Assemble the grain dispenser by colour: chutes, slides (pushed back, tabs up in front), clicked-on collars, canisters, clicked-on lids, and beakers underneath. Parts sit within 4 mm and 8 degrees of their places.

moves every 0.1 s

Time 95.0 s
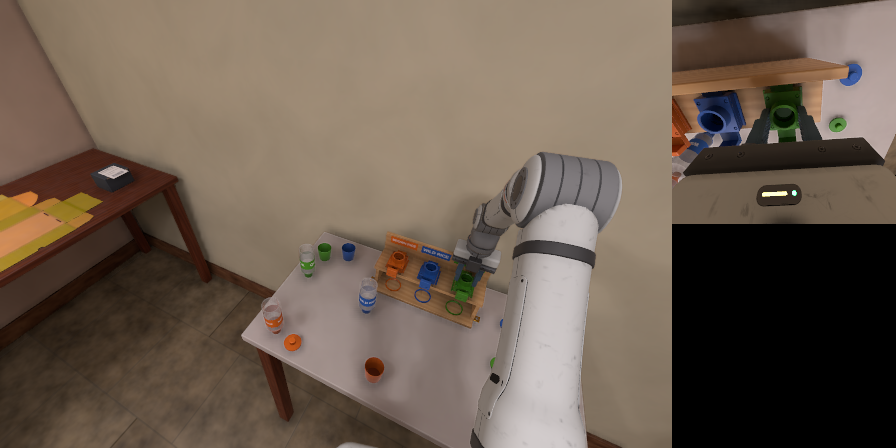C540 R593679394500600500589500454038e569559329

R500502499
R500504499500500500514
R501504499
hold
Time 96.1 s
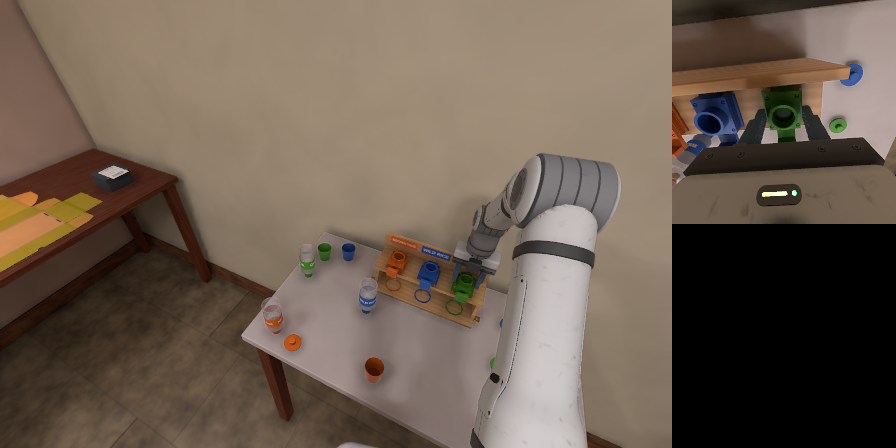C540 R593680394500600500589500454052e569559329

R494481500
R487480498500500500522
R471482496
R457484495
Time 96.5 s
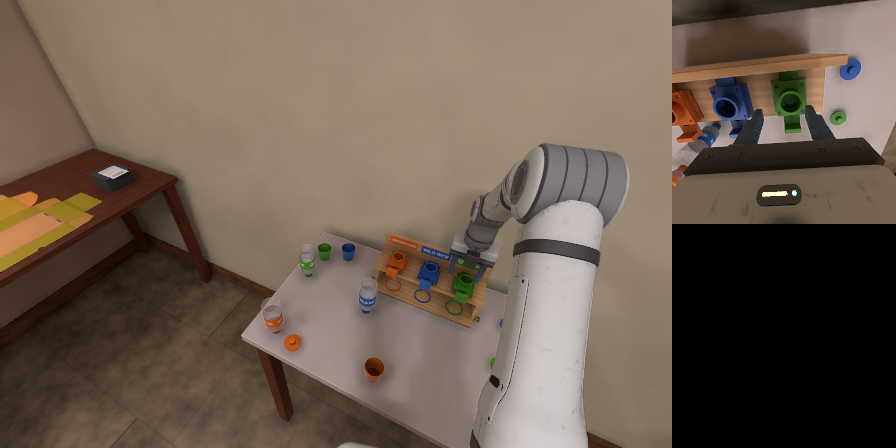C540 R587672393500600500589500454065e565554326

R448488493
R445491493
R444494493
R444494493500500500500
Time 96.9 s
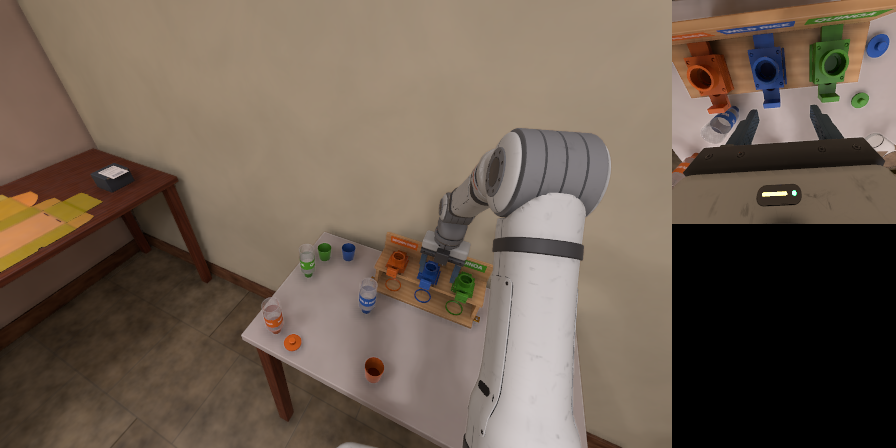C540 R565668391501600500589500454074e554547323

R444496493
R444496493
R444498493
R443498493
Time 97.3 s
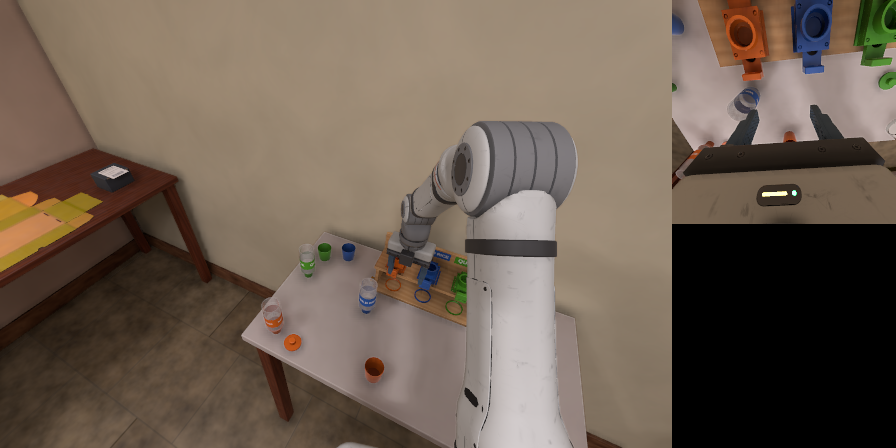C540 R545667388501600500589499454074e542544321

R444499492
R444499493
R444500493
R443501493500499500500
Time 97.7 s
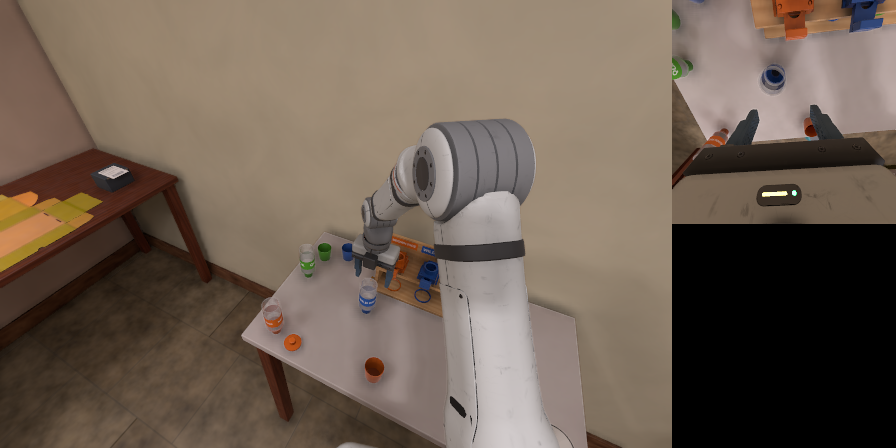C540 R522667385501600500589499454074e531544319

R443501493
R444501493
R444502493
R444503493
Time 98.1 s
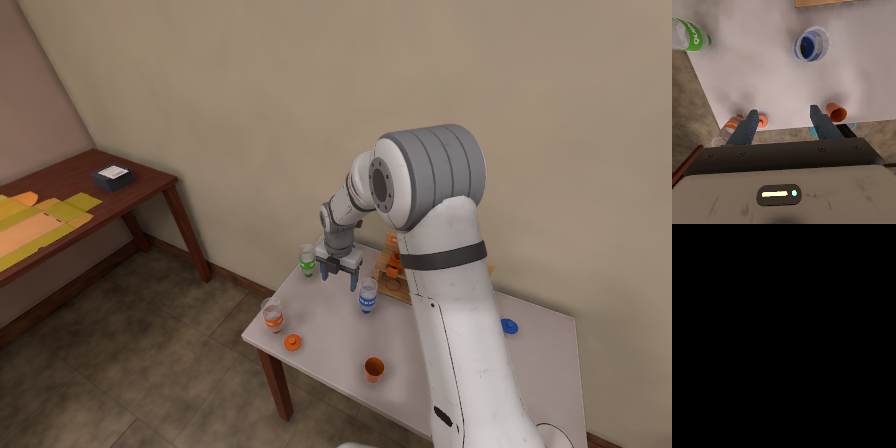C540 R497667381501600500589499455074e519545318

R444504493
R444505493
R444506493
R445508493
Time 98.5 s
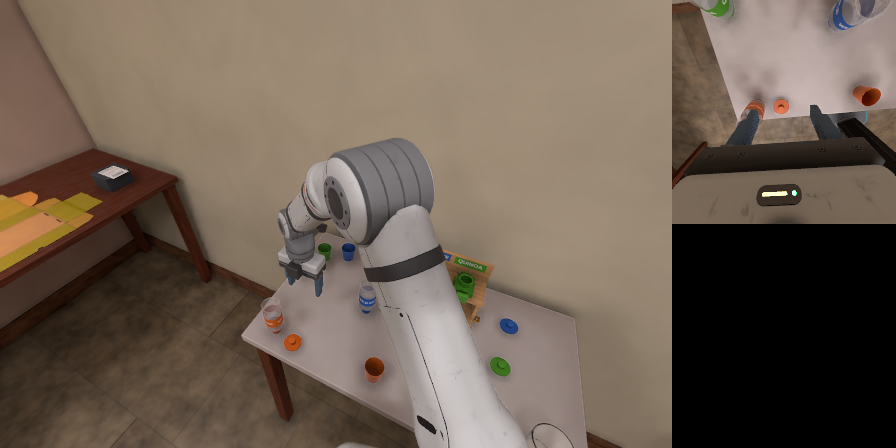C540 R474669378501600500589499455074e507550318

R448510494
R453511495
R464511496
R476511497
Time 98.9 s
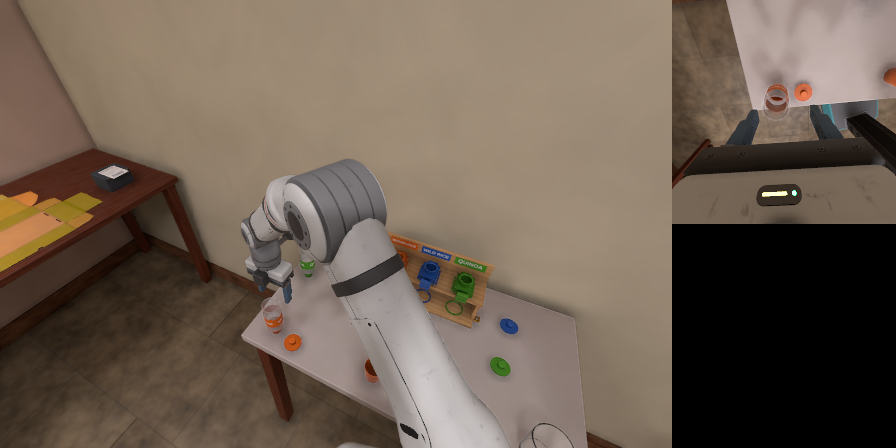C540 R455674376501600500589499455074e497557318

R488509498
R495507499
hold
hold
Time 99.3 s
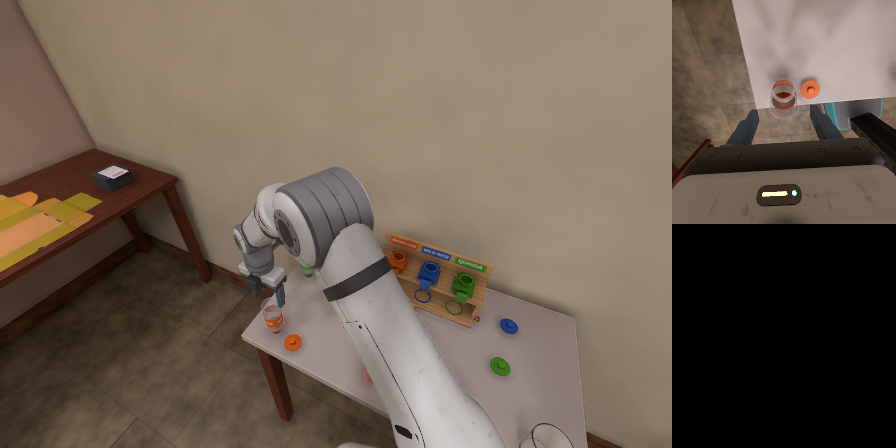C540 R451677376501600500589499455074e494559319

hold
hold
R500505500
R500512500
R500522500
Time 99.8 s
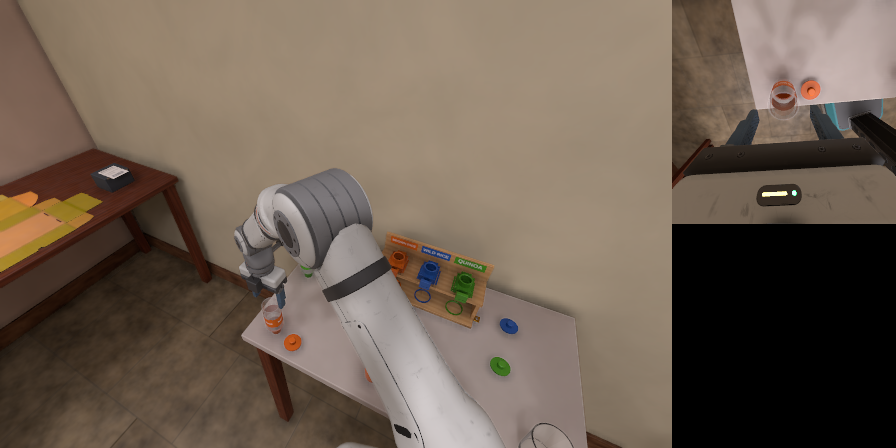C540 R451679376500600500589500455074e494560320

R500528500
R500530500
R500527500
R500520500
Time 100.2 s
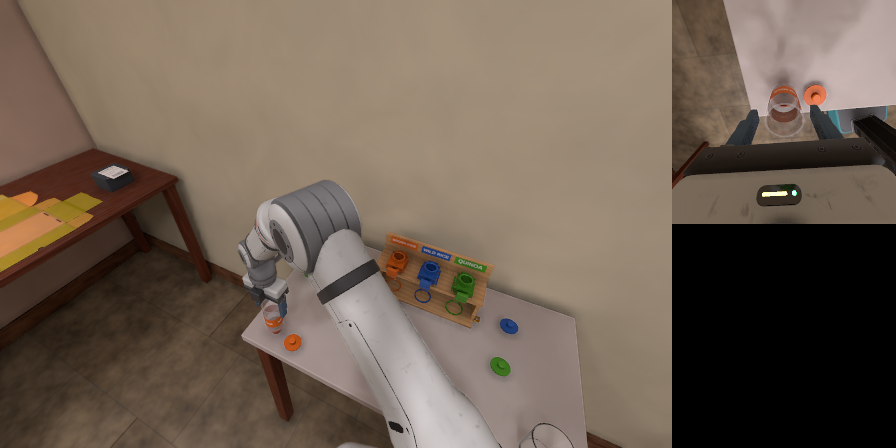C540 R451690376500600500589499455074e491567323

R501513499
R501506499
hold
hold
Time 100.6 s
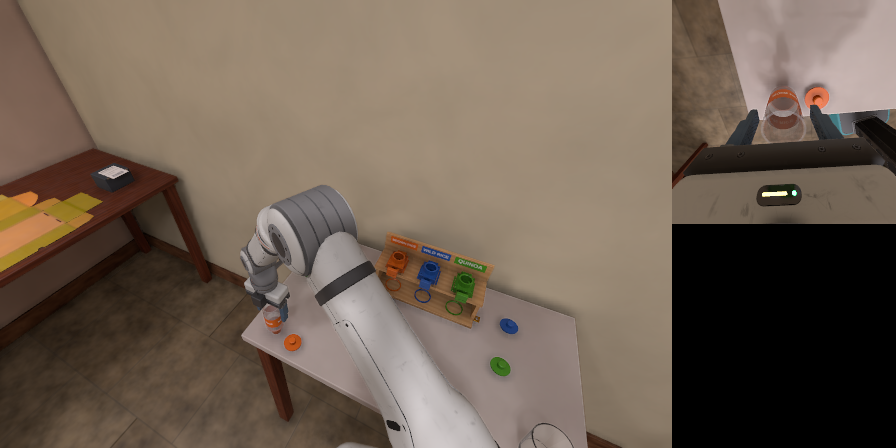C540 R452693376500600500589500455074e491569324

hold
R500500500500500500475
hold
hold
hold
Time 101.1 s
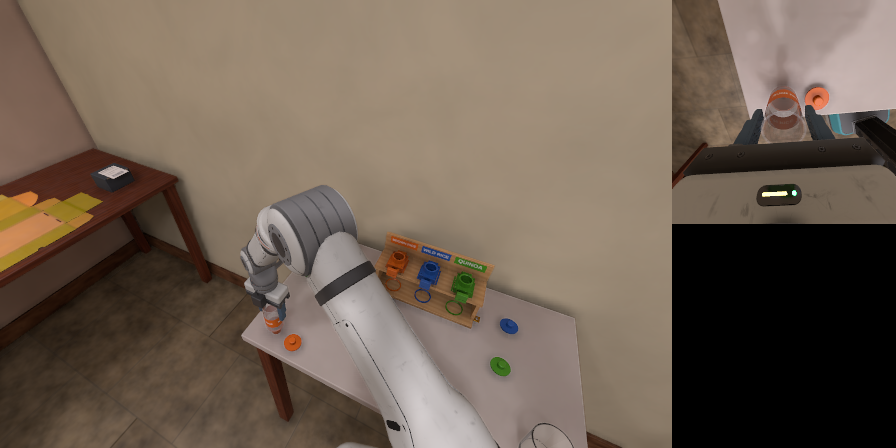C540 R452694376500600500589500455055e491569324

hold
hold
R500496500500500500496
R500489500
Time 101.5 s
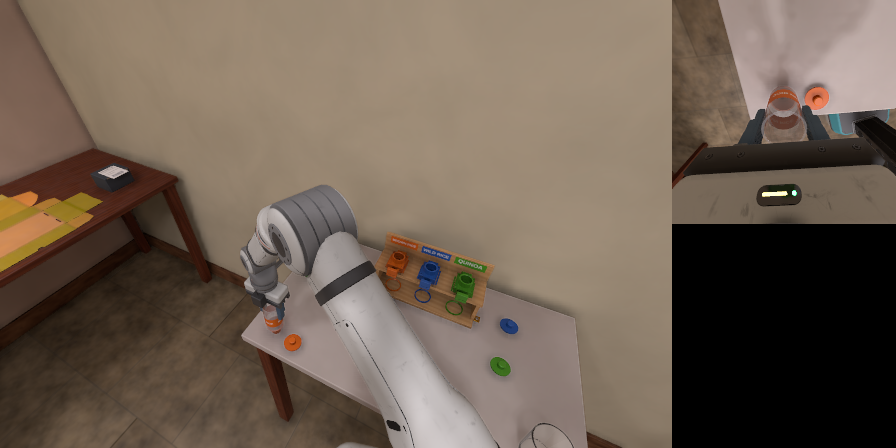C540 R452693376500600500589500455051e491568324

R503479502
R510469504
R521463509
R532462513
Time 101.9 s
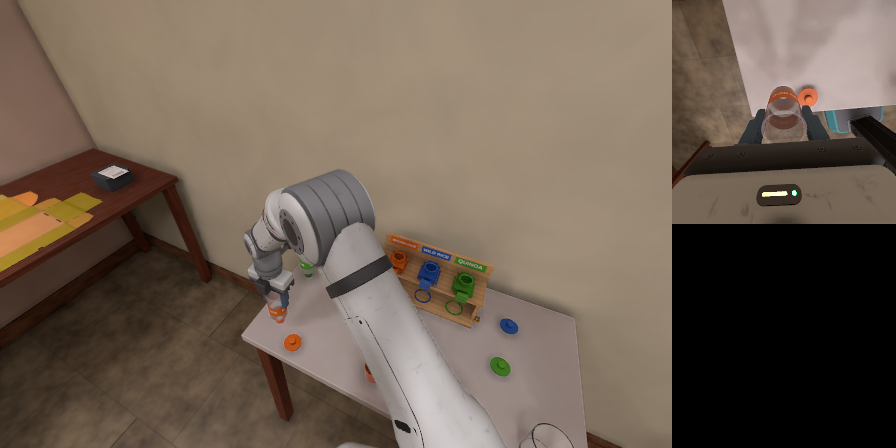C540 R457680378500600500589500455051e495561322

R540465517
R544469519
R545472520
R547475519
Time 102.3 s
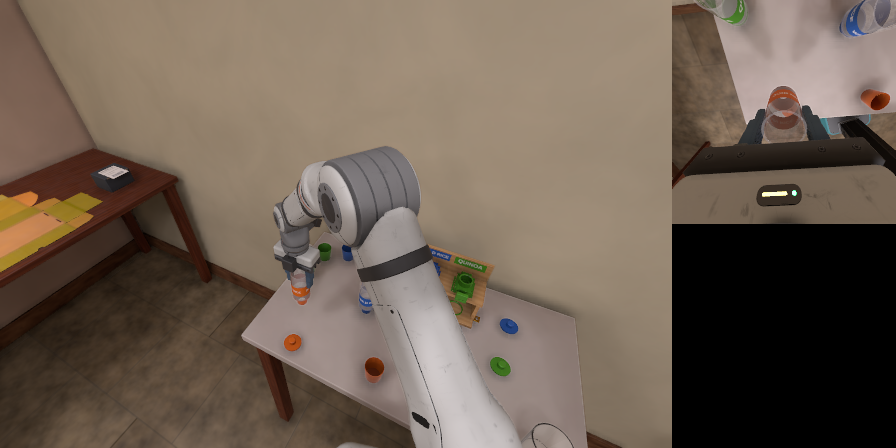C540 R475668386500600500589500455051e507553321

R548477520
R549478520
R549479521
R549481521
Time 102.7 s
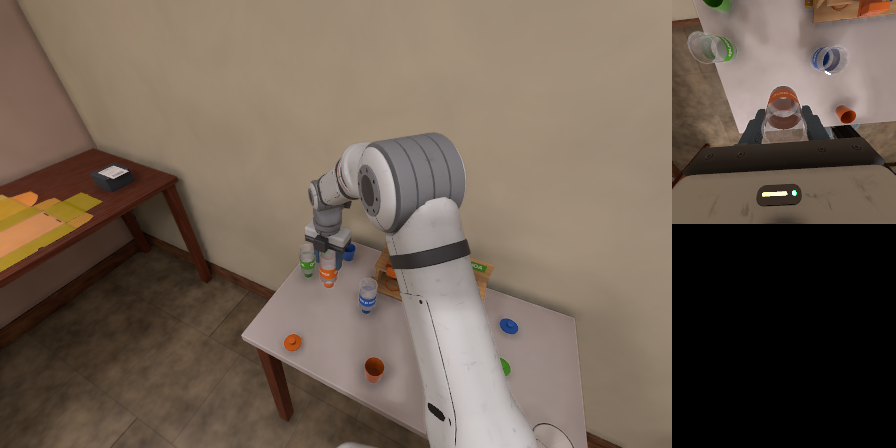C540 R495659394500600500589500455051e518549322

R550482521
R550483521
R550485521
R551486522
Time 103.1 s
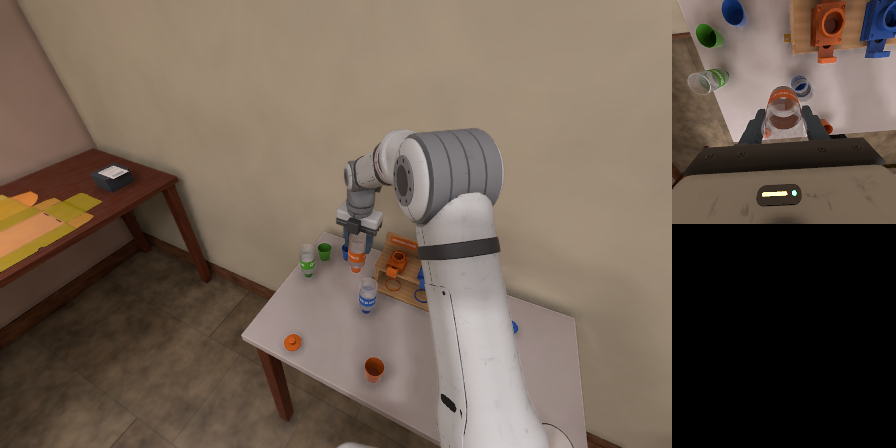C540 R515653403500600500589500455051e528548324

R551488522
R552489522
R550492521
R548495520
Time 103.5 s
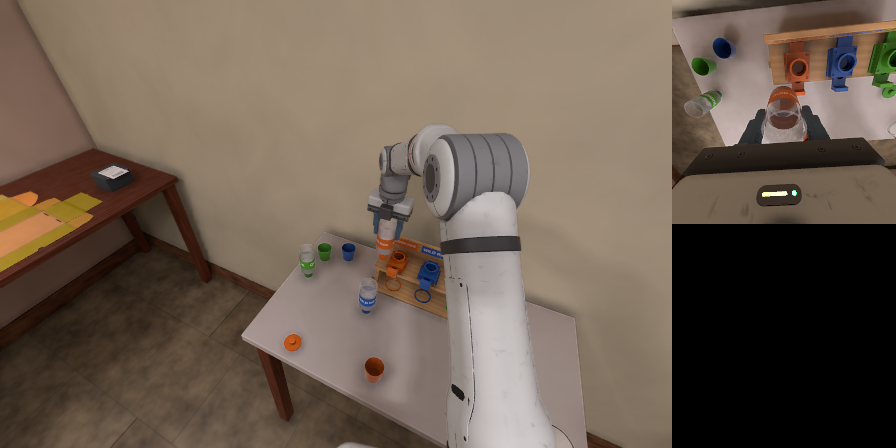C540 R536649412500600500589500455051e538551327

R540500517
R529504513
R517507507
R508506503
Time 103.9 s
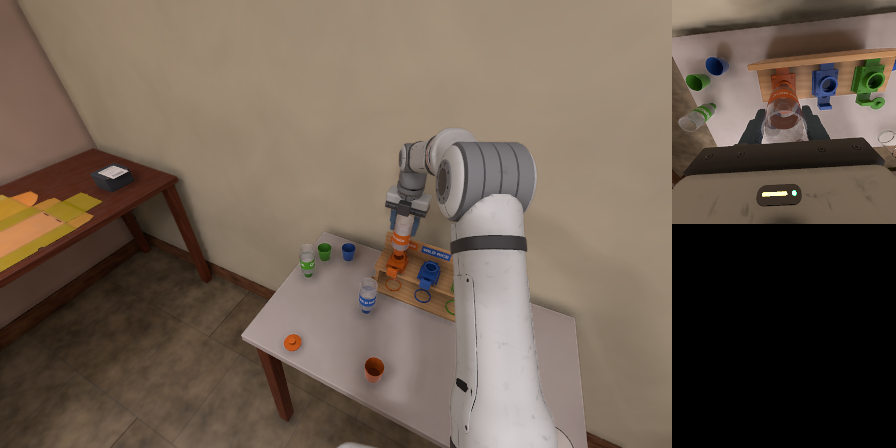C540 R547650417501600500589499455051e544555331

R503504500
R500502500
hold
hold
hold
